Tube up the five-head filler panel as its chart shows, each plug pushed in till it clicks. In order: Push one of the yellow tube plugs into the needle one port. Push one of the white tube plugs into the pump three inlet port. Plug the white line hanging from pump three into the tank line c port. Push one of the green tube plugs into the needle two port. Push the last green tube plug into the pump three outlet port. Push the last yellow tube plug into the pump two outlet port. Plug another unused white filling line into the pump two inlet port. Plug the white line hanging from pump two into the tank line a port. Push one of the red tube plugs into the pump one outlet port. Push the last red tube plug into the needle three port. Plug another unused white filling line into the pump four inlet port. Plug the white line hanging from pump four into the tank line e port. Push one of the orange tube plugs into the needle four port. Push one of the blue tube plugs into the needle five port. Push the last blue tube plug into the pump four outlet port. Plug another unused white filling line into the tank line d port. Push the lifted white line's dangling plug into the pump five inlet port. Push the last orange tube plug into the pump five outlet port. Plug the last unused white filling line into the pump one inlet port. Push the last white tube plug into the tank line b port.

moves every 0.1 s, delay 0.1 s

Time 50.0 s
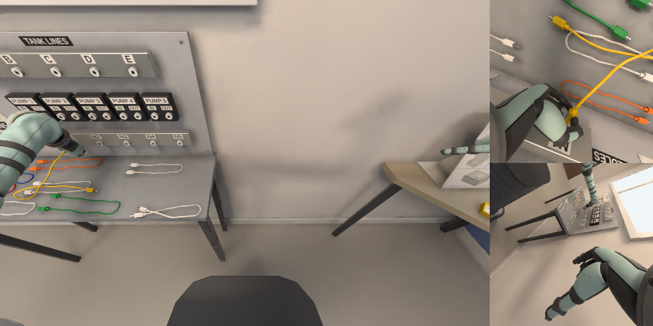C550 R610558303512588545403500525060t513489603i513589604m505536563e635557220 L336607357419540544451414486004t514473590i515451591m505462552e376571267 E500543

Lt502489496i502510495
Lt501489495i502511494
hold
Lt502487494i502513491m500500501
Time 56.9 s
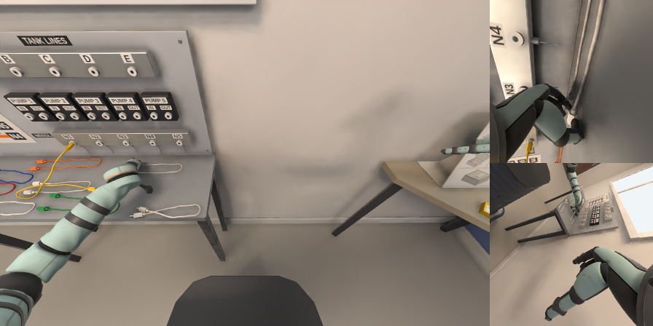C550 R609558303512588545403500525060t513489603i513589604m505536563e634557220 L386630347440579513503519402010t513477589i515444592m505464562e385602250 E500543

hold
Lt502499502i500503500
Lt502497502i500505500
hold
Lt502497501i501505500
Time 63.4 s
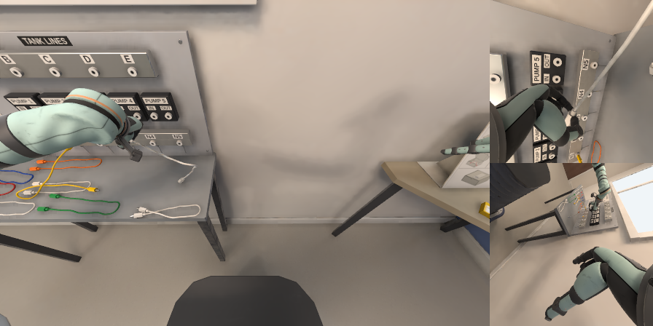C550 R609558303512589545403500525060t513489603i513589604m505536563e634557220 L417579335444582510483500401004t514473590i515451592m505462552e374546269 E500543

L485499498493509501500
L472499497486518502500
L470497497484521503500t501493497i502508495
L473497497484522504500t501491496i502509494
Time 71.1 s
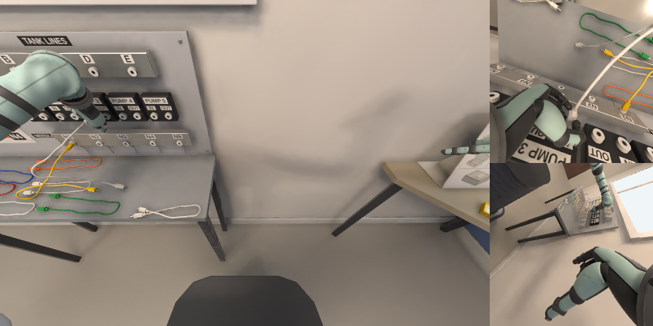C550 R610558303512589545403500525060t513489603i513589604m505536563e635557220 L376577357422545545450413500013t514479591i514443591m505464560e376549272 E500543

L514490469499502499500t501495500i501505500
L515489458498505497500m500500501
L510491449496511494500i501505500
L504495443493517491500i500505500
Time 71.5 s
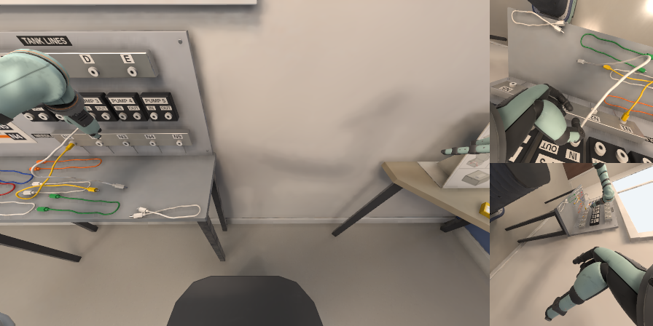C550 R609558303512589545403500525060t513489603i513589604m505536563e634557220 L382573340428548550447415506006t515475591i515448592m505464562e370542258 E500543

L501498443489521490500t500498500
L501501448487522491500t500498500i500502500
L504509457487522492500t500497500
L508519466486523494500t500496500
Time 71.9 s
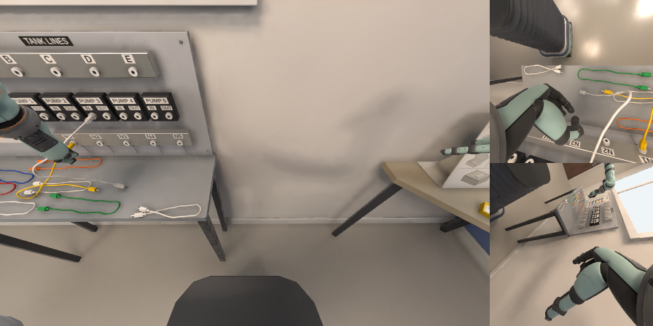C549 R610558303512588545403500525060t513489603i513589604m505536563e635557221 L384576319453565560445426537002t515472591i515451592m505464562e369525236 E500543

L511528476485523496500t500499499i500502499
L512533485485523498500t500499500i500501500
L512536492485523500500t500499499i500502499
L513537496485522502500t500499500i500499500
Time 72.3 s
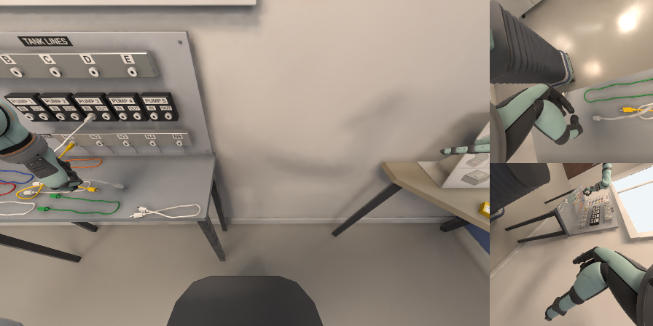C550 R609558303512589545403500525060t513489603i513589604m505536563e634557221 L390591311476579556462439570000t515471591i515452591m505464562e368529239 E500543

L514537499486522504500
L515537503487522506500
L516537511489523507500
L513536520490522508500
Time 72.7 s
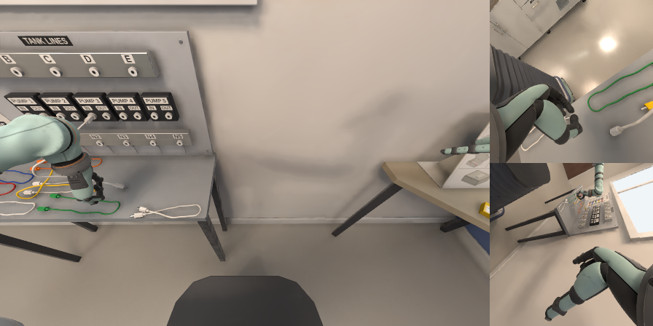C550 R610558303512588545403500525060t513489603i513589604m505536563e635557221 L397608313488588545494454588000t515470590i515452591m505464562e368548254 E500543

L499529527492518508500
L486522529495513507500t500503500i499497500
L481517521t500508500i499492500
L482513512
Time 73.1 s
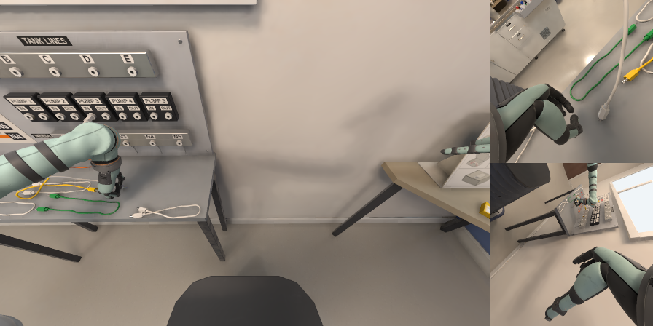C550 R609558303512589545403500525060t513489603i513589604m505536563e634557220 L393620324489591539516463592004t515472590i515449591m505464562e373560265 E500543

L487508506
L492504502501500501500
hold
L499499500501500500500
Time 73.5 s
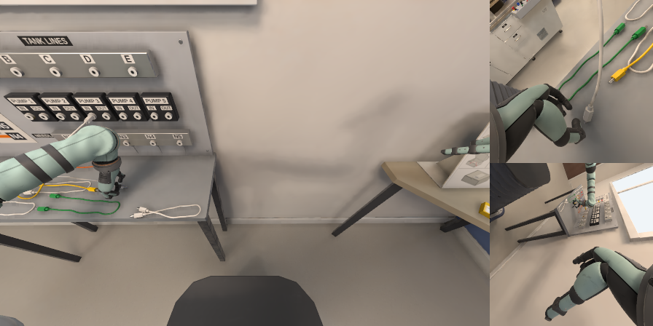C550 R610558303512588545403500525060t513489603i513589604m505536563e635557220 L390623326488591539516463591011t515477590i514444591m505464562e373562265 E500543

hold
hold
L495503502501499502500
L490507505501498503500
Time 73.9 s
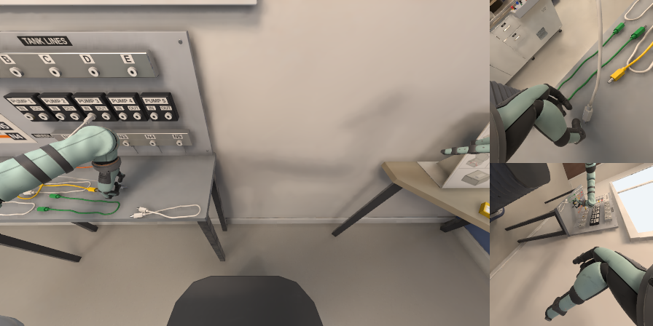C550 R609558303512588545403500525060t513489603i513589604m505536563e635557220 L389623327487591540516462591011t515478590i514444591m505464562e373563265 E500543

L489508505
L491507504
L493505503
L495502501
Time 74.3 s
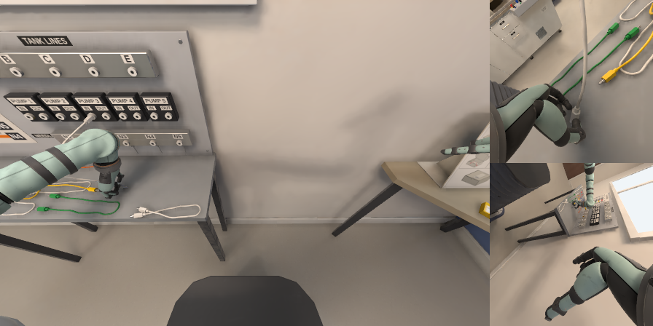C550 R610558303512589545403500525060t513489603i513589604m505536563e635557220 L385627329486590540515462591011t515478590i514444591m505464562e374566266 E500543

hold
hold
Lt500497500i500502500
Lt500495500i500505500
hold
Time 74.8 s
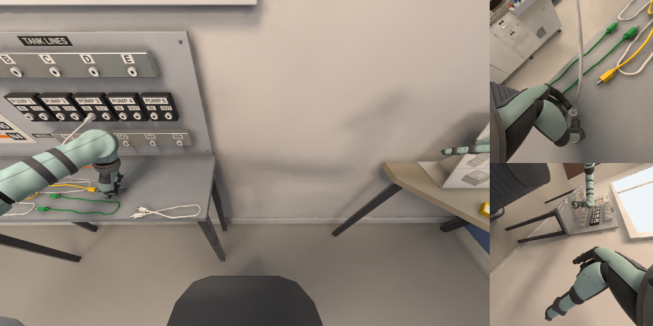C550 R610558303512589545403500525060t513489603i513589604m505536563e635557220 L384627329485590540516462591010t515476590i514444591m505464562e374566266 E500543

Li501505500
Li501505500
Lt500501500i501503500
Lt500498498i500503498m500500499
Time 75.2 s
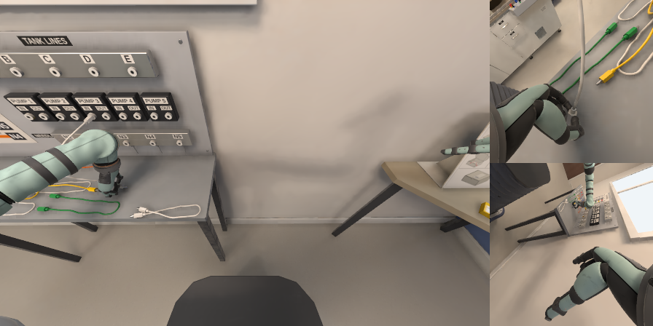C550 R610558303512589545403500525060t513489603i513589604m505536563e635557220 L384627329485590540516462591004t515473591i515450592m505464562e374566266 E500543

Lt501493495i501507495m500500497
Lt501488494i502510493
Lt501489495i502510494m500500497
Lt501487495i502512494m500500497
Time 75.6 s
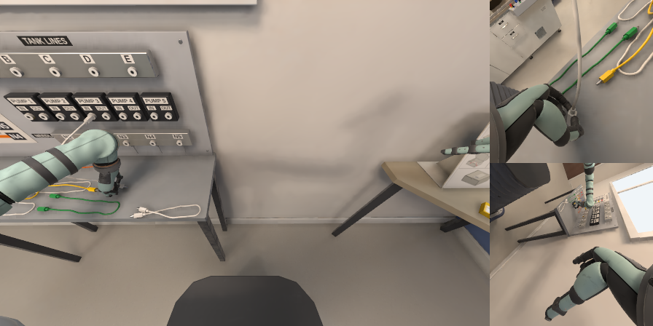C550 R610558303512589545403500525060t513489603i513589604m505536563e635557220 L384627329485590540516462591004t515473589i516451591m505464560e374566266 E500543

hold
Lm500500497
hold
hold
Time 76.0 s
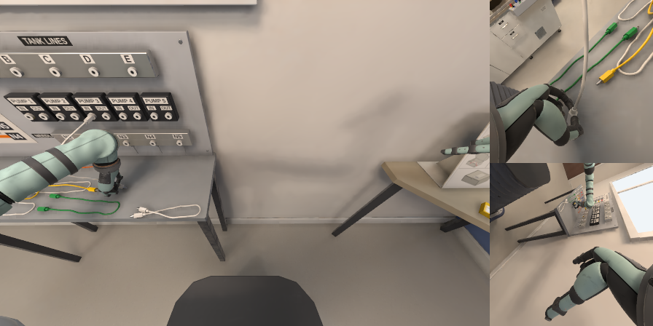C550 R609558303512589545403500525060t513489603i513589604m505536563e635557220 L384627329485590540516462591003t515472590i518451592m505464556e374566266 E500543

L499489499t502488494m500500498
L499476498500499500500
L500462497502495498500
L500451496504490495500m500499499
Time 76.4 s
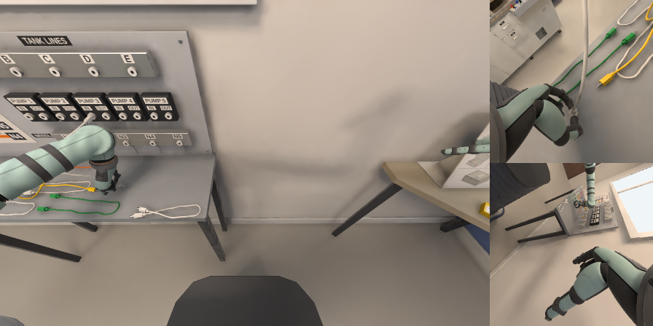C550 R610558303512589545403500525060t513489603i513589604m505536563e635557220 L384620329485590541514461591003t514472590i518451592m505464554e373560265 E500543

L500448496507483492500
L500449497510478491500
L499453498512476491500
L499456499513476492500
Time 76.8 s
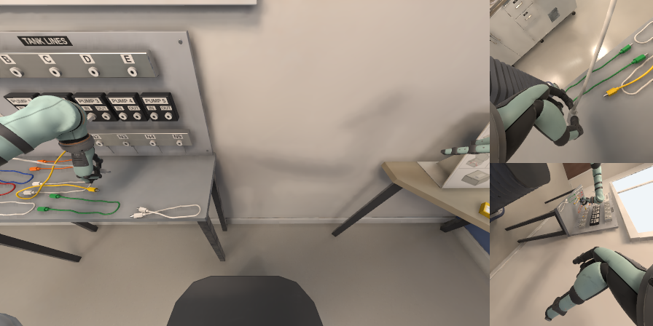C550 R610558303512589545403500525060t513489603i513589604m505536563e635557220 L384598328482586548485450585003t514472590i518451592m505463553e369547258 E500543

L498459500514476494500
L496460502515476496500t503488494i499512492m500499499
L494460503515476499500
L493460503515476501500
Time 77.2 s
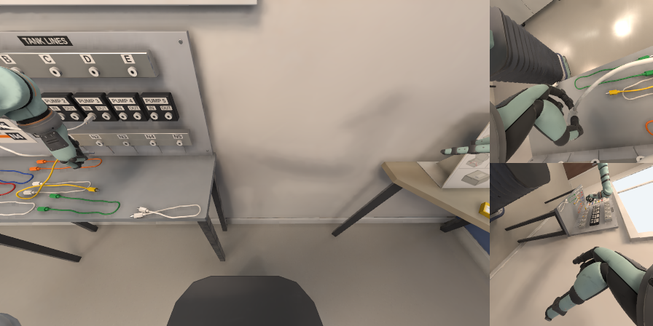C550 R610558303512589545403500525060t513489603i513589604m505536563e635557221 L383580329469576557454435561003t515472590i519451592m505462553e368537251 E500543

L492459504515476503500
L492457506515476505500
L490455511514476508500
L490455518512477509500
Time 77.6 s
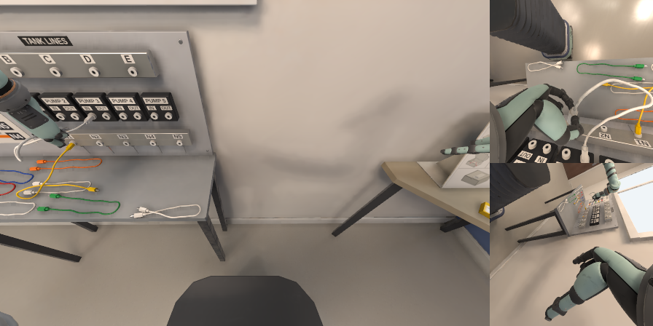C550 R610558303512588545403500525060t513489603i513589604m505536563e635557221 L378562332443560556442422525004t516472590i519451592m505462552e369533251 E500543

L491460528509480509500
L494468536506485509500
L497479535503492506500t503488494
L499489528
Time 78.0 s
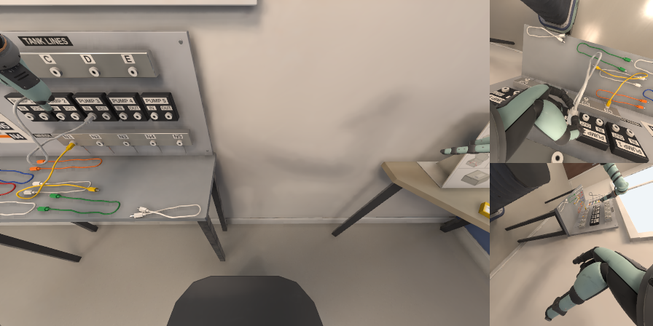C550 R609558303512589545403500525060t513489603i513589604m505536563e635557220 L374546345423546544448414501004t516472590i519451592m505462552e376535268 E500543

L500495517
L500498508
hold
hold
